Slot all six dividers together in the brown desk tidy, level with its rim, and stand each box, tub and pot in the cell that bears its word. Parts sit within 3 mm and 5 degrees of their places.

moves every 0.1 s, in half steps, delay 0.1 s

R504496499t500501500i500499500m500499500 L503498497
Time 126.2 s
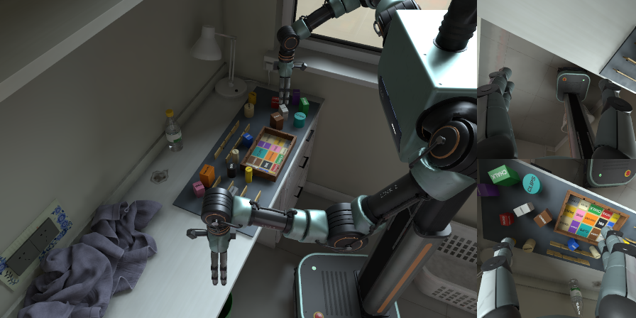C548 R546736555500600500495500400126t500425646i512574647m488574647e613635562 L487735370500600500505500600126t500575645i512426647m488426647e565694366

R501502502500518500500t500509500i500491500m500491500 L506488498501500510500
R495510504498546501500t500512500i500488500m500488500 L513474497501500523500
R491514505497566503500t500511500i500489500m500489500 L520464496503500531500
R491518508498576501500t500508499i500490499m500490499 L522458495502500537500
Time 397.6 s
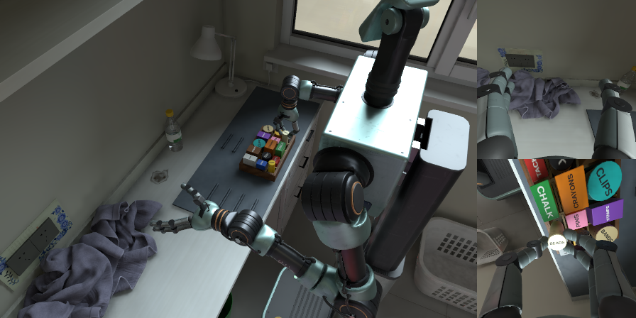C548 R549771528501600501424500565019t500481645i512518646m488516647e624710504 L452713397412519543544500590126t500575645i512426647m488426647e571721334

R503530497
R502538499
R500534497
R499522498
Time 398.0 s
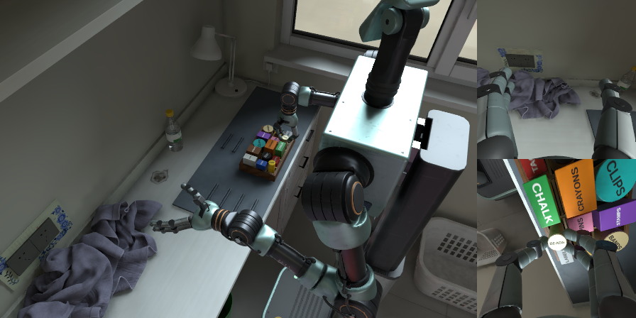C548 R549778528501600501424500565019t500481645i512518646m488516647e623713499 L452713397412519543544500590126t500575645i512426647m488426647e571721334

hold
hold
R502502499
hold
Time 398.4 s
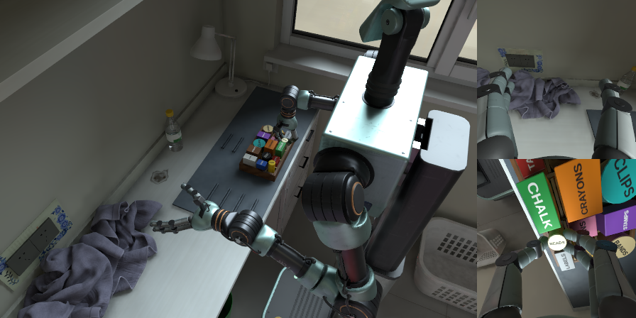C548 R549781528501600501424500565019t500481645i512518646m488516647e622715498 L452713397412519543544500590126t500575645i512426647m488426647e571721334

Rt500509497i500495499m500493498
R500500500t500503499i500498499m500498499
Rt500499500i500501500m500501500
R502498499t500498500i500502500m500502500
R502496499t500497500i500503500m500503500
Rt500496500i500504500m500504500
R502492499
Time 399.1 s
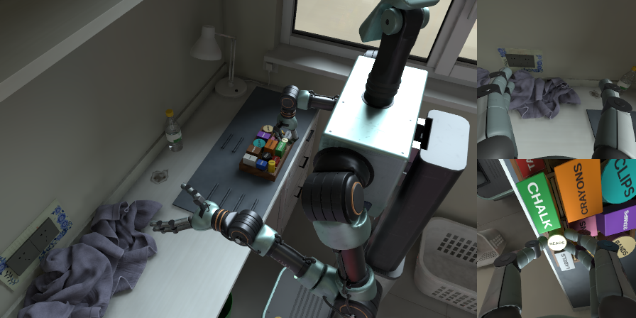C548 R549781528501600501424500565024t500478646i512520646m488519647e622715498 L452713397412519543544500590126t500575645i512426647m488426647e571721334

R502472499t500499500m500504500
R502450499
R502434499
R502430499
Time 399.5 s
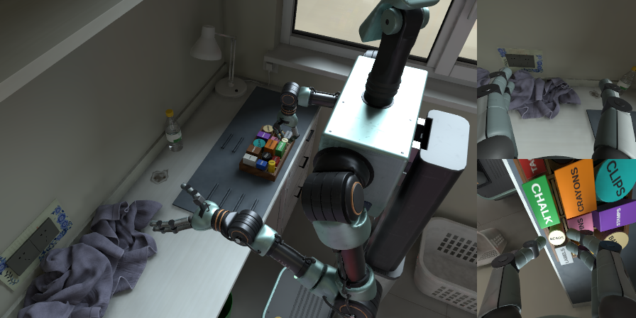C548 R549776528501600501424500565030t500475646i512523646m488523647e623712501 L452713397412519543544500590126t500575645i512426647m488426647e571721334

R502436499
R500450497
R500472497
hold
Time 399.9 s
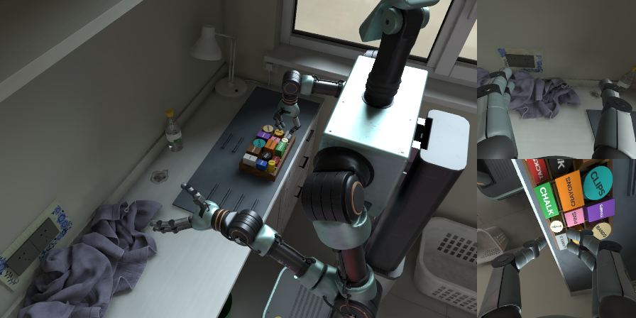C548 R549763528501600501424500565030t500476646i512523646m488523647e626706509 L452713397412519543544500590126t500575645i512426647m488426647e571721334

hold
hold
R495512522500512500500t500505500i500496500m500494499
R487528547498524501500
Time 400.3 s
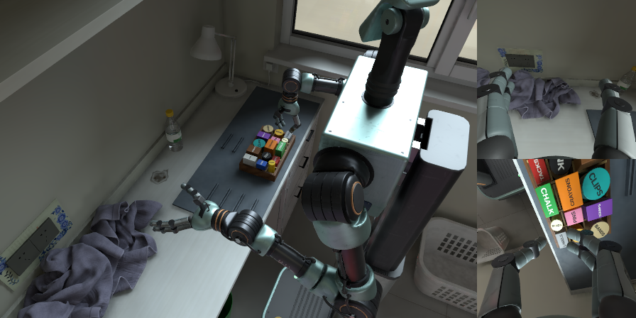C548 R549762528501600501425500566030t500476646i512523646m488523647e626705509 L452713397412519543544500590126t500575645i512426647m488426647e571721334

R481544565498532501500t500505500m500494500
R481552568501534502500t500505500i500496500m500495500
R486554548501524502500t500505500i500496500m500495500
R492550525t500505500i500496500m500495500
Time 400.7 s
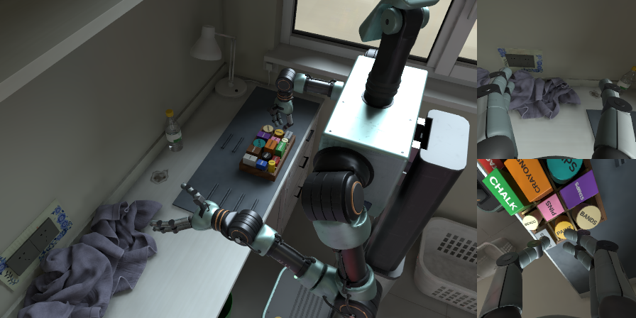C548 R545772542500600500441500581018t500482646i512518646m488516647e619709509 L452713397412519543544500590126t500575645i512426647m488426647e571721334

R498530507500502500500t500505500i500496500m500495500
Rt500505500i500496500m500495500
Rt500505500i500496500m500495500
Rt500505500i500496500m500495500
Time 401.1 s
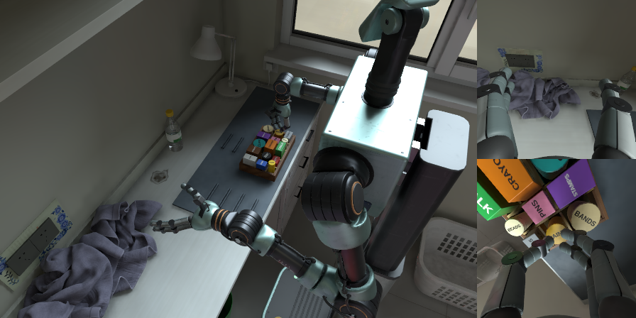C548 R545778544500600499443501582007t500488646i512514646m488511647e614711507 L452713397412519543544500590126t500575645i512426647m488426647e571721334

Rt500505500i500496500m500495500
Rt500504500i500496500m500495500
Ri500496500
R502500499i500495500
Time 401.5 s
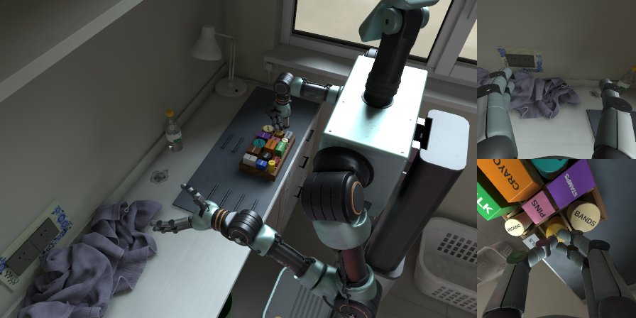C548 R544778544500600500443501582000t500494646i512509646m488505647e614711507 L452713397412519543544500590126t500575645i512426647m488426647e571721334

R502508499501500502500i500495500
R500516500t500504498i500499499m500497498
R502518499t500506497i500498498m500495497
R502512499t500509496i500496498m500493497
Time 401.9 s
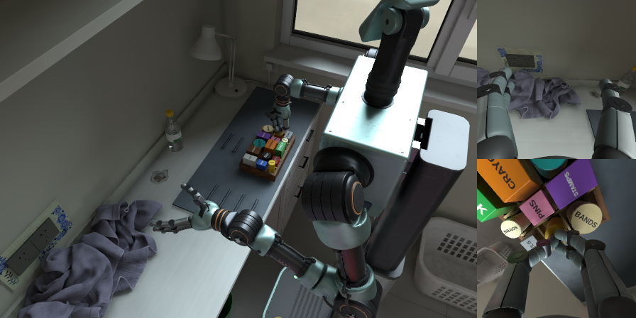C548 R545780544500600500443500582000t500495645i512506646m488504647e614712506 L452713397412519543544500590126t500575645i512426647m488426647e571721334

R502508496t500508496i500495498
Rt500509496i500494498m500492497
R502508496
R503508495
R502508493
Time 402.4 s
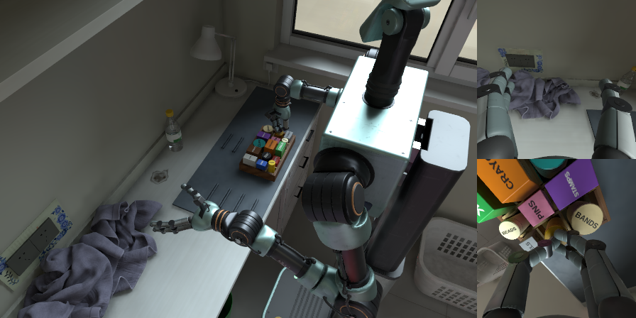C548 R544781544500600501443499582000t500497644i512505645m488503646e614712506 L452713397412519543544500590126t500575645i512426647m488426647e571721334

R502508493
R504508492
R504506492
R503500495
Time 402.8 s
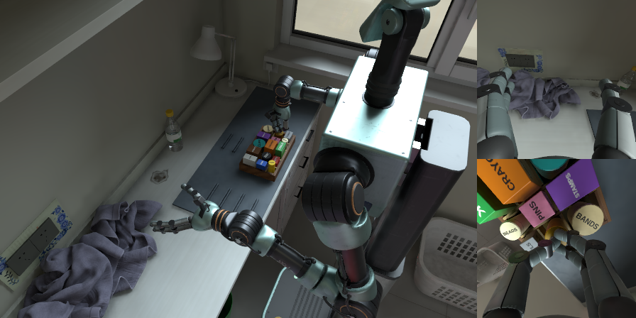C548 R544781543499600501443499582000t500498644i512505645m488503646e614713505 L452713397412519543544500590126t500575645i512426647m488426647e571721334

R503492495
R503480497
R503470497m500493497
R502476496
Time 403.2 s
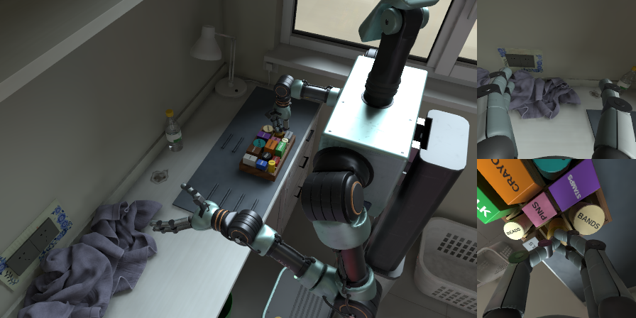C548 R545779543500600500443500582000t500497644i512505646m488503646e615712506 L452713397412519543544500590126t500575645i512426647m488426647e571721334

hold
R500496497
hold
hold
Rt500502499i500500499m500498499
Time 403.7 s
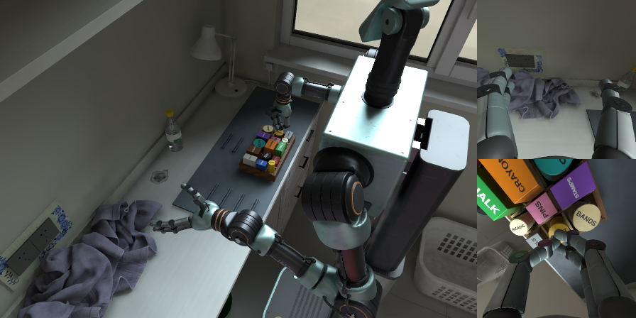C548 R545776542500600500443500582000t500497644i512505646m488503646e616711507 L452713397412519543544500590126t500575645i512426647m488426647e571721334

Rt500500499i500501500m500499500
hold
R500500500t500501499
R500506503
R498514507
R498518507502500499500
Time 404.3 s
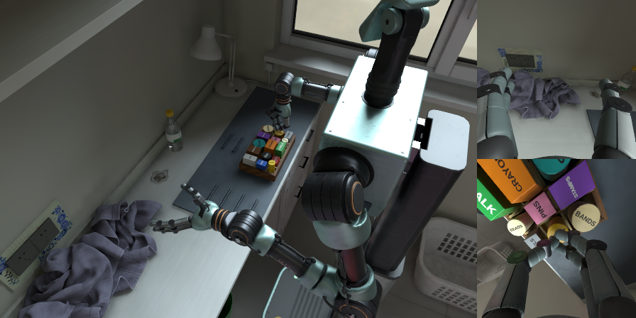C548 R545777543500600500443500582000t500496644i512506646m488504647e615711507 L452713397412519543544500590126t500575645i512426647m488426647e571721334

R498518507
R500514503
R500510500
R503508497
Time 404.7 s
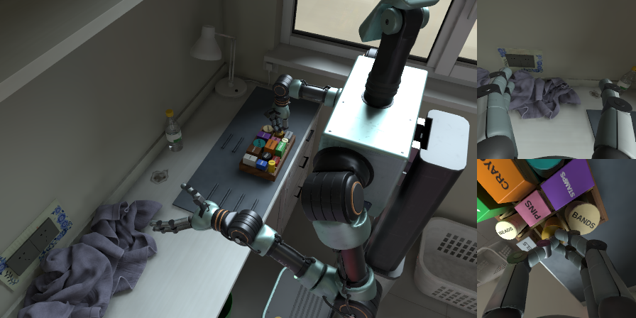C548 R544781545500600501443500582000t500495644i512506646m488503646e613713506 L452713397412519543544500590126t500575645i512426647m488426647e571721334

R503508495t500506498i500497499m500497499
R503508495t500510496i500494498m500493497
R505508493
hold
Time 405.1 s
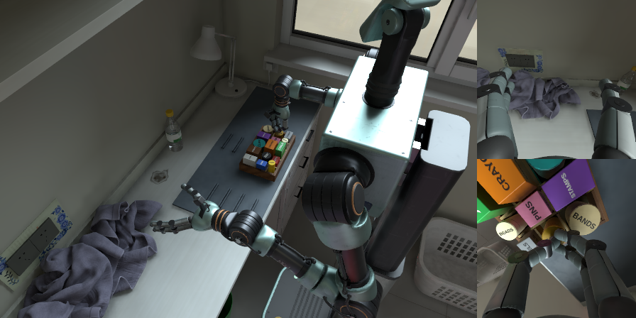C548 R544781544500600501443499582000t500497644i512505645m488502646e612713506 L452713397412519543544500590126t500575645i512426647m488426647e571721334

R505506493i500495498
R505506493
R505506493
R505506493
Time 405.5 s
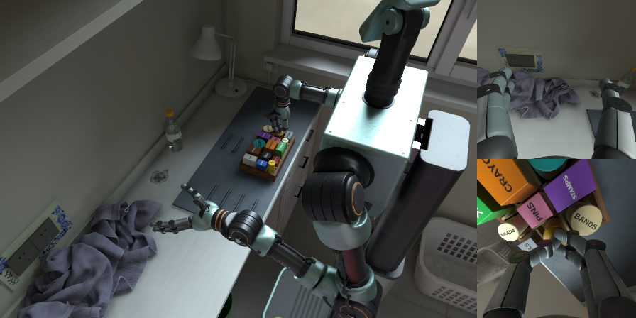C548 R544781544500600501443499582000t500498644i512505645m488502646e613713505 L452713397412519543544500590126t500575645i512426647m488426647e571721334

R505506493
R505506493
R505506493
R506506495
